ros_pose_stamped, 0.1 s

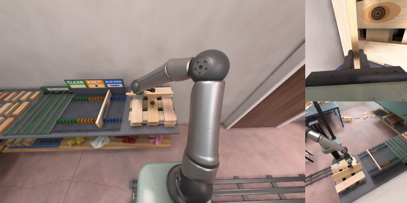R 586 219 194, 59 1 -80, -80 0 -59, 15. Base. Camera 11 148 739, 67 -2 -74, -3 -100 0
pose: {position: {x: 0.5862, y: 0.2185, z: 0.1936}, orientation: {x: -0.675, y: 0.669, z: -0.217, w: 0.226}}
gripper: {position: 0.0154}
base: {forward: 0.0000, left: 0.0000, turn_left: 0.000}

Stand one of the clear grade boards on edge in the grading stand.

pose: {position: {x: 0.5913, y: 0.2277, z: 0.1983}, orientation: {x: -0.684, y: 0.676, z: -0.187, w: 0.200}}
gripper: {position: 0.0002}
